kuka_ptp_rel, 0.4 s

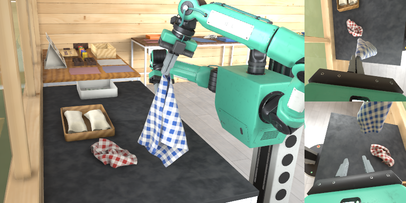R joints 95 62 -70 131 -67 66 -33, 428 -131 209, 13 64 -76, 94 16 29, 44. L joints 146 40 -109 94 127 -85 129, 543 175 413, 29 -23 -93, -92 19 -33, 2. Torso joints 494. Base. Camera 905 1086 649, -31 -89 -33, -95 32 2

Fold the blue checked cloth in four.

R: PTP_REL {A1 0.03, A2 -0.08, A3 0.00, A4 -0.08, A5 0.01, A6 0.03, A7 0.03}
L: PTP_REL {A1 5.24, A2 -0.24, A3 1.74, A4 6.48, A5 2.86, A6 -0.39, A7 5.83}
L: GRIP(1.0)
